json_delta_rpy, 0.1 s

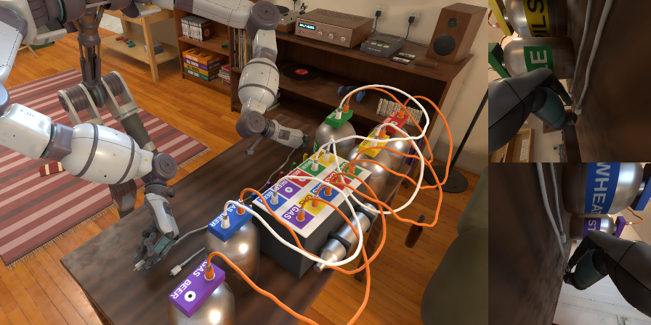R 709 -369 41, 3 -84 -55, 100 -1 7, 1, tips 20 43 153, 24 74 155, 9 56 79. L 715 368 33, -12 83 -54, -98 -19 -7, 9, tips 22 -37 153, 24 -79 154, 8 -54 93. Base. Camera 1249 -584 781, -51 59 -63, 76 65 -1

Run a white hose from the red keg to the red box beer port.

{"right": {"grip": 0.00}, "left": {"position": {"x": -0.1, "y": 0.1, "z": -4.3}, "rotation": {"roll": -0.3, "pitch": -0.1, "yaw": 0.3}}}
